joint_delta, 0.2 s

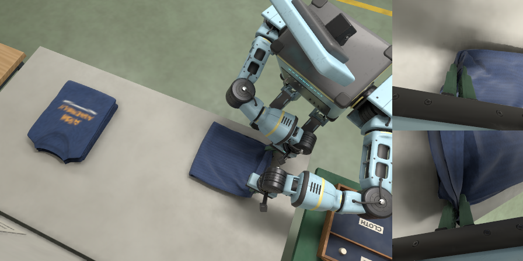R joints 113 -17 -104 92 81 -105 84, 342 75 817, 20 -42 -88, 39 -79 47, 8. L joints 113 39 -88 100 -95 80 -95, 535 160 864, 7 -14 -99, 42 -90 16, 5. Torso joints 380. Base. Camera 870 197 1980, -27 -32 -91, -77 64 0

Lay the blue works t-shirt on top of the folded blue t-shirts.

R496497496495495491499497 L501500501499501501500495 B500500500
